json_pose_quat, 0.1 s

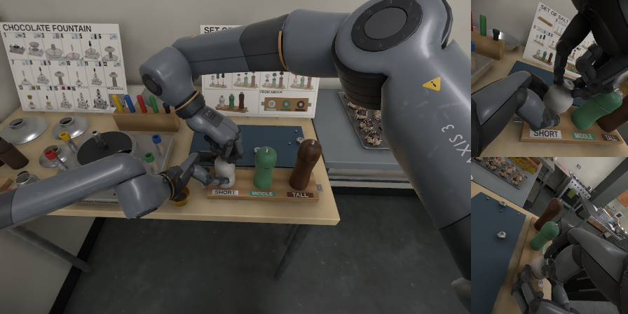R 494 28 991, 0 0 -100, -35 -94 0, 16, tips 17 31 123, 25 61 124, 6 66 124, -14 43 56. L 490 34 924, 13 -86 -50, -98 -17 4, 40, tips 16 -18 123, 26 -74 124, 6 -75 124, -14 -43 57. Base. Head 0 49. Camera 128 0 1393, 66 0 -75, 0 -100 0
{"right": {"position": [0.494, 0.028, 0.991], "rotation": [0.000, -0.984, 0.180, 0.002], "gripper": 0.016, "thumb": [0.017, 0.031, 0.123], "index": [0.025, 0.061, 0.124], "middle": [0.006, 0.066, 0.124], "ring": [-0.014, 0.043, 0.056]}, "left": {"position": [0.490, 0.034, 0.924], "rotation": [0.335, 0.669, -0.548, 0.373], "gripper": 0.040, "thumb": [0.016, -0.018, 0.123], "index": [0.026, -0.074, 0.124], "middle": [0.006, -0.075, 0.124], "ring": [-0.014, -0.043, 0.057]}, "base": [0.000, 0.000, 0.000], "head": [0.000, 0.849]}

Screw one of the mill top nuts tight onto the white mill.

{"right": {"rotation": [0.003, -0.984, 0.177, 0.003], "gripper": 0.018, "thumb": [0.017, 0.030, 0.123], "index": [0.025, 0.062, 0.124], "middle": [0.006, 0.067, 0.124], "ring": [-0.013, 0.042, 0.056]}, "left": {"rotation": [0.335, 0.670, -0.547, 0.373], "gripper": 0.025, "thumb": [0.020, -0.041, 0.118], "index": [0.025, -0.064, 0.123], "middle": [0.006, -0.064, 0.121], "ring": [-0.013, -0.043, 0.057]}}
